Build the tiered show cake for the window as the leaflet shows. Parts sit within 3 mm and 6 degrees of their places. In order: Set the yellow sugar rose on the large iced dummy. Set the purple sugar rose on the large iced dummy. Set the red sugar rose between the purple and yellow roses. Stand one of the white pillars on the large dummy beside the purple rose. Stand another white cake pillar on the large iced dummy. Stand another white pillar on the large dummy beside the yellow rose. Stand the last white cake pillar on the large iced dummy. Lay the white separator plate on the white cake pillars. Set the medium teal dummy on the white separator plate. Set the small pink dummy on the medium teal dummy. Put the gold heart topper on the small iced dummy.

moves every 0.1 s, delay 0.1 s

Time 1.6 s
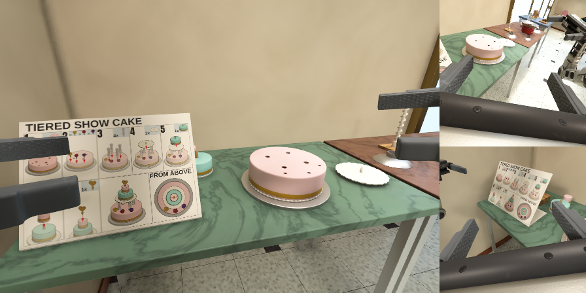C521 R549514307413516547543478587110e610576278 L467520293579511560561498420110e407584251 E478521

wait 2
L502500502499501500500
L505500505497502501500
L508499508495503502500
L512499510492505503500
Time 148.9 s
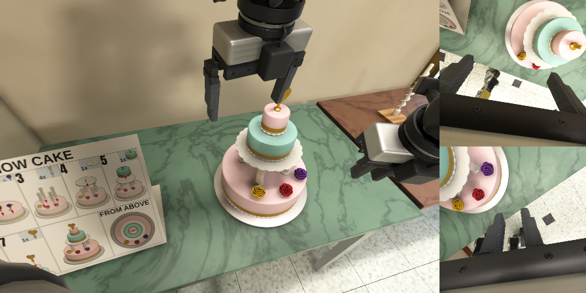C546 R567577306504596529599500486025e622529247 L511551321493599515591500541110e443498316 E518546

done
